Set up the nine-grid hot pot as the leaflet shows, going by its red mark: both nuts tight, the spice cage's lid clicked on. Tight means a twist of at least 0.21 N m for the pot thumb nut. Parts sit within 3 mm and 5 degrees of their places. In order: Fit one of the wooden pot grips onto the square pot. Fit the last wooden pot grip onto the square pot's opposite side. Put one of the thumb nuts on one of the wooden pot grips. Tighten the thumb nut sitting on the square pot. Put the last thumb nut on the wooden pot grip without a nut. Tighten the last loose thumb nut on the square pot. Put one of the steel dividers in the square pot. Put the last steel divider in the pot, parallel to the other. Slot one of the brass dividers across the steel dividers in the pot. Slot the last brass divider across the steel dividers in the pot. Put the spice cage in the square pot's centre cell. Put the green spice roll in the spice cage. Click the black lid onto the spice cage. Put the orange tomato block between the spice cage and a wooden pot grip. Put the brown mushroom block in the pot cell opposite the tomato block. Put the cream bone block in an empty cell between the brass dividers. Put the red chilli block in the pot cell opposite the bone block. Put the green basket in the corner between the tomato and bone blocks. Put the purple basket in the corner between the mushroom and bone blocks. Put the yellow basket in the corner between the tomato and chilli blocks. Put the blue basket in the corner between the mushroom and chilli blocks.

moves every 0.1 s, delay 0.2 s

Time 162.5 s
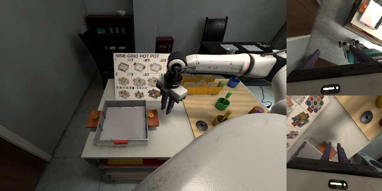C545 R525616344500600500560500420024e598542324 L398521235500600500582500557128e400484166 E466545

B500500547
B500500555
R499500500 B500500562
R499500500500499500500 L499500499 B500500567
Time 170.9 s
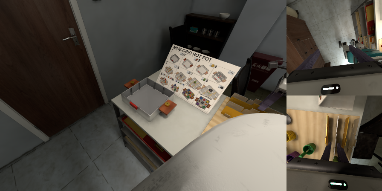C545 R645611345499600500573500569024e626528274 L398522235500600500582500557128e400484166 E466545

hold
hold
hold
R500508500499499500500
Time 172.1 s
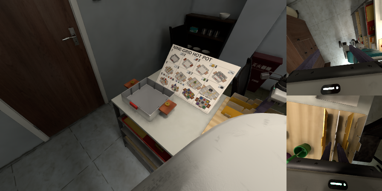C545 R646623345500600500571500571024e626531278 L398521235500600500582500557128e400484166 E466545

R500500500500500500476
hold
hold
hold
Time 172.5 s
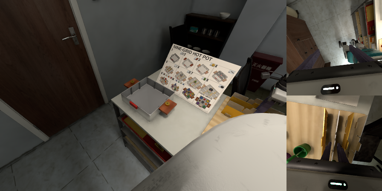C545 R646623345500600500571500571016e626531278 L398521235500600500582500557128e401484166 E466545

hold
hold
R500497500
R500493500
R500485500
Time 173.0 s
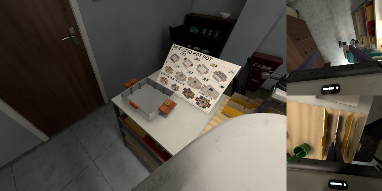C545 R646623345500600499571500571003e626531277 L398521235500600500582500557128e400484166 E466545

R500477500
R499466500
R498458500e501493492
R494454498
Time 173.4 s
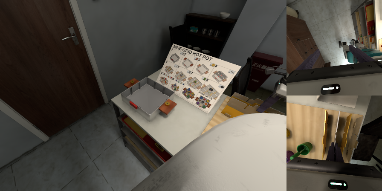C545 R646613345500600499571500571003e626528275 L398521235500600500582500557128e400484166 E466545

R488453497
R481455495
R473459495
R467464494e499492490
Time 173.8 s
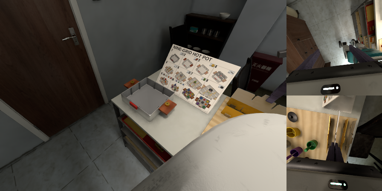C545 R641593344500600499571500571003e626523270 L398521235500600500582500557128e400484166 E466545

R462470494e500497492
R457481495500499501500
R454492496
R451501496
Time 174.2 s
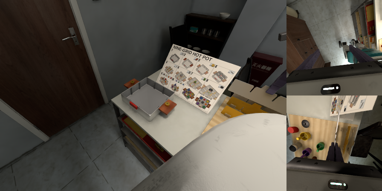C545 R627581342501600500571499571003e626521267 L398521235500600500582500557128e400484166 E466545

R449506499
R449508501
R449508503e499504519
R450508506e498507526
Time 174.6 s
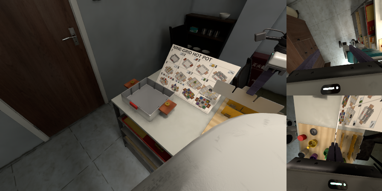C545 R602583341501600500570500571003e625520270 L398521235500600500582500557128e400484166 E466545

R451508509500499501500e496508532
R451508511e493509537
R451508514e490512541
R452508517
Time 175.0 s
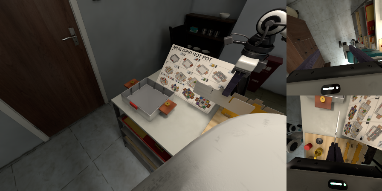C545 R580587344501600499570500572003e623523284 L398521235500600500582500557128e400484166 E466545

R453508519
R454508522
R456508524
R457508526
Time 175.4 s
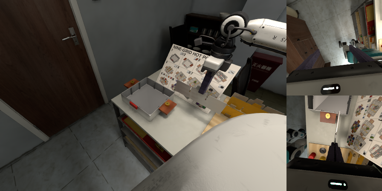C545 R559590353501600499570500572003e615531305 L398521235500600500582500557128e400484166 E466545

R459508528501499500500
R461507530e463518535
R462507532
R463507535
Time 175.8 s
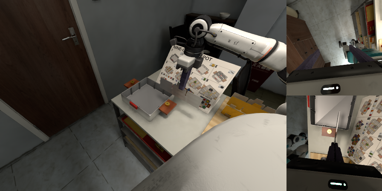C545 R541595365501600499569500572003e600542322 L398521235500600500582500557128e400484166 E466545

R465508536501499501500
R467507537
R470508537
R474510534
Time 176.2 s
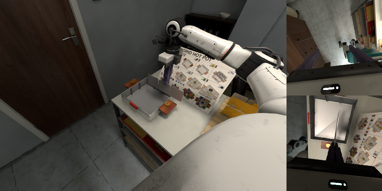C545 R525599381500600498569501573003e580548334 L398521235500600500582500557128e400484166 E466545

R479511530
R486509522
R492505514
R497502507
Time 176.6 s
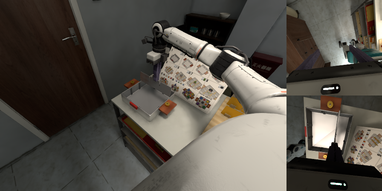C545 R515604393500600499569501573003e564548338 L398521235500600500582500557128e400484166 E466545

hold
R500499501
hold
hold
hold
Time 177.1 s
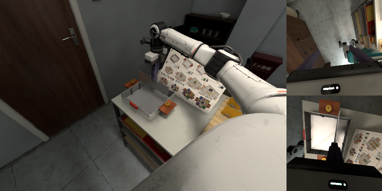C545 R514605395500600500569500573003e562548339 L398521235500600500582500557128e400484166 E466545

R500499498
R500500496
R500502494
R500504493
R500507495
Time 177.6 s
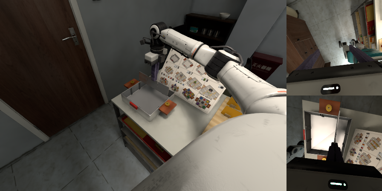C545 R514606394500600500569500573003e563549338 L398521235500600500582500557128e400484166 E466545

R500509498
R500511500
R500512500
R500514500
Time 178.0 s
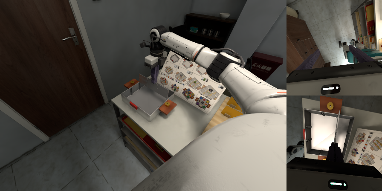C545 R514610392500600500569500573003e565551338 L398521235500600500582500557128e400484166 E466545

R500516500
R500517500
R500517500501500500500
R500516500
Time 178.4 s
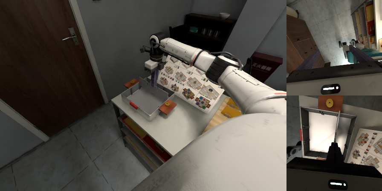C545 R514617393500600500569500573003e564554337 L398521235500600500582500557128e400484166 E466545

R500513500
R500508500
R500504500
R500501500
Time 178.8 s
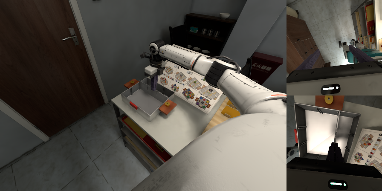C545 R514624392500600500568500573003e564556337 L398521235500600500582500557128e400484166 E466545

hold
hold
R500500500500500500515
R500500500500500500513
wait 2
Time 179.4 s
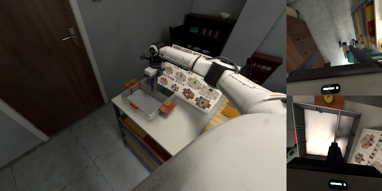C545 R514625393500600500568500573003e564556337 L398521235500600500582500557128e400484166 E466545

hold
hold
hold
hold
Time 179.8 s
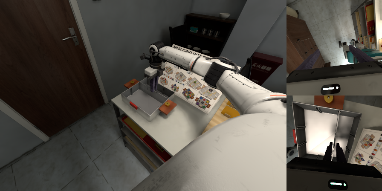C545 R514625393500600500568500573016e564556337 L398521235500600500582500557128e400484166 E466545

R500493500
R501483500500500500508
R505472497
R511466494
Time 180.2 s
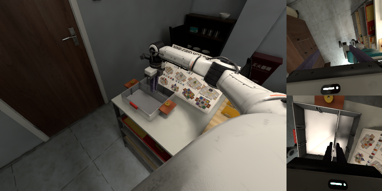C545 R514622393500600500568500573016e564555337 L398521235500600500582500557128e400484166 E466545

R523470488
R534479482
R541485478
R545487478499501501500
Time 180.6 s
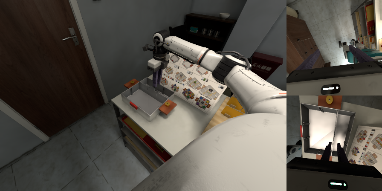C545 R521609389500600501569499573024e577550335 L398522235500600500582500557128e400484166 E466545

R546488479
R546488479
R546488481
R547487482499501499500
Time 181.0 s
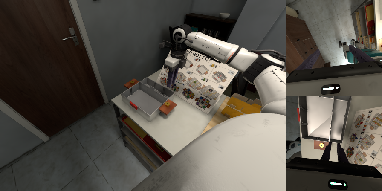C545 R541603379499600501569500572024e597545325 L398521235500600500582500557128e400484166 E466545

R547488483
R547488484
R547487486
R547487487
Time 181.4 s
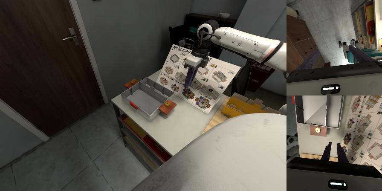C545 R562598371500600501570499572024e611535311 L398521235500600500582500557128e400484166 E466545

R548488488499501500500e517484470
R548488489e514488472
R548487490
R548488492500501500500
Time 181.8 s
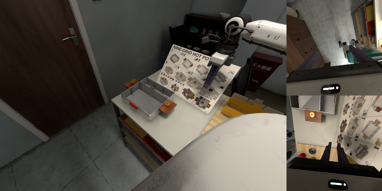C545 R583592366500600500570500571024e619527297 L398521235500600500582500557128e400484166 E466545

R549491493
R549495494
R549503495
R549512496
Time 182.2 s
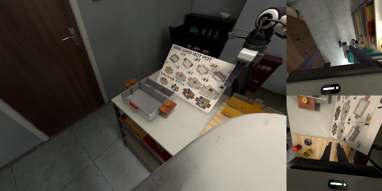C545 R605587362499600500571500571024e622522288 L398521235500600500582500557128e400484166 E466545

R548518497500501499500
R547522499
R547523500e500508505
R547523501e499512510
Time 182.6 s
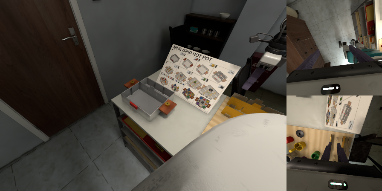C545 R627593361499600500571501570024e623522286 L398521235500600500582500557128e400484166 E466545

R546523502
R543522503500501499500
R540520504
R535518504
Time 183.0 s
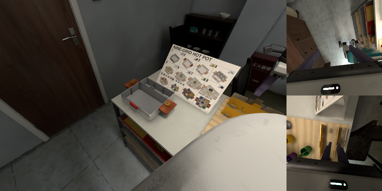C545 R648603361499600500572501570024e621528293 L398521235500600500582500557128e400484166 E466545

R525513503
R515508503
R507504502
hold
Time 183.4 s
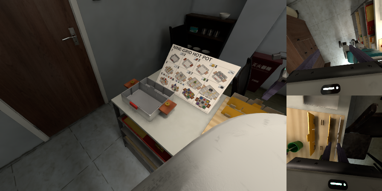C545 R661610362499600500572501569024e616534303 L398521235500600500582500557128e400484166 E466545

hold
hold
hold
R499507505501499499500
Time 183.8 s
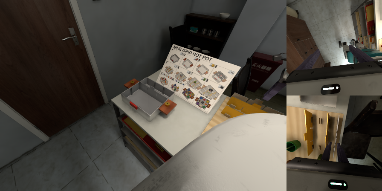C545 R662611362500600500572500569024e616534304 L398521235500600500582500557128e400484166 E466545

R498516508
R498523507501499499500
R500526505501499499500
R500521502
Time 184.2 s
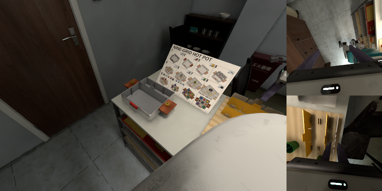C545 R662616364501600501571499570024e614536307 L398521235500600500582500557128e400484166 E466545

R500511501
R501504500
hold
hold
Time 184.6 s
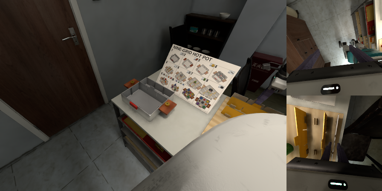C545 R662623365501600502571498571024e612539309 L398521235500600500582500557128e400484166 E466545

R500500500500500500476
hold
hold
hold
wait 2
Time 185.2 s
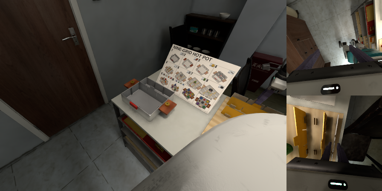C545 R662623365501600502571498571009e612539310 L398521235500600500582500557128e400484166 E466545

hold
hold
R501497501
R501493501
R501485500
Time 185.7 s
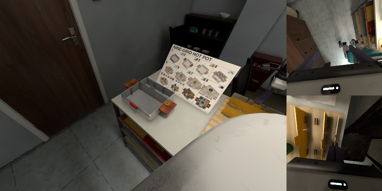C545 R661623365501600501570499571003e612539310 L398521235500600500582500557128e400484166 E466545

R500477500
R500466501
R499457500
R494452495
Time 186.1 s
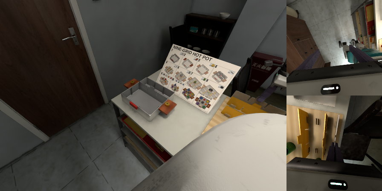C545 R661616365502600501571498571003e615535305 L398521235500600500582500557128e400484166 E466545

R489451491
R483453487e513486468
R478456484
R475457483
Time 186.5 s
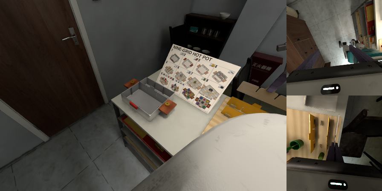C545 R658594362502600501571497571003e620528294 L398521235500600500582500557128e400484166 E466545

R475457483
R474457483
R473459483e501481481
R470468482500499501500e499473477
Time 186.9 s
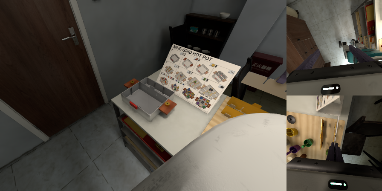C545 R648575355502600502571497571003e623521282 L398521235500600500582500557128e400484166 E466545

R465480481e496469473
R459495480e497479472
R455506479
R453512479
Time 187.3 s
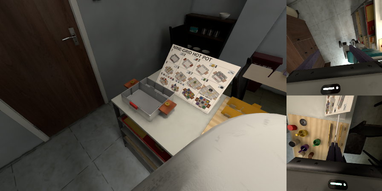C545 R634563347503600502570496571003e623510270 L398521235500600500582500557128e400484166 E466545

R452514481
R451514484499499502500
R451513486
R450514489
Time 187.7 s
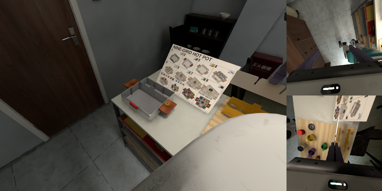C545 R614568338503600502570496571003e622509262 L398521235500600500582500557128e400484166 E466545

R449514492499500502500e501503510
R449515496
R449515500
R449515503
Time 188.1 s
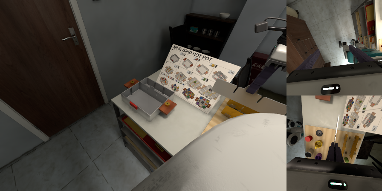C545 R592574333502600502570497571003e623509266 L398521235500600500582500557128e400484166 E466545

R450514507
R451514510
R451514511500499502500
R452513511e489534553
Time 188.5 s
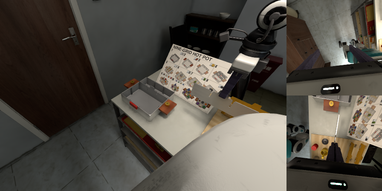C545 R570581335502600501570498571003e621512284 L398521235500600500582500557128e400484166 E466545

R453513512e482543556
R454513516
R456514518
R456512522e458555545
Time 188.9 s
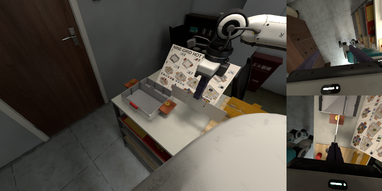C545 R551587340501600501569498572003e616525302 L398521235500600500582500557128e400484166 E466545

R456512525500499501500e456539537
R457512528e456522531
R459512530e460508526
R460511532e462502522
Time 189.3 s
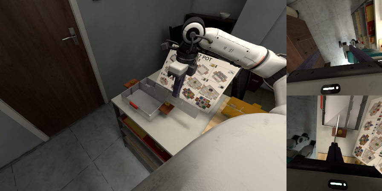C545 R529594351501600500569499572003e593550326 L398521235500600500582500557128e400484166 E466545

R462511533e462500519
R465511533e462501516
R468510533
R472509530
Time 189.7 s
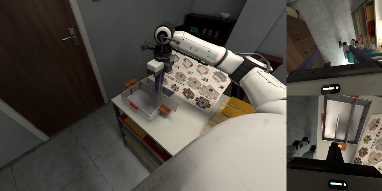C545 R512600365501600500569499572003e575551335 L398521235500600500582500557128e400484166 E466545

R475507527501499501500
R482505520
R490503513
R496501507
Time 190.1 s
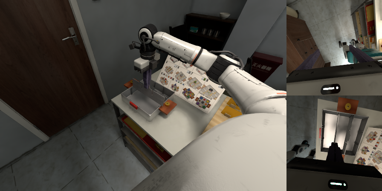C545 R500604377501600500569500573003e561552338 L398521235500600500582500557128e400484166 E466545

hold
R500499501500500500500
hold
hold
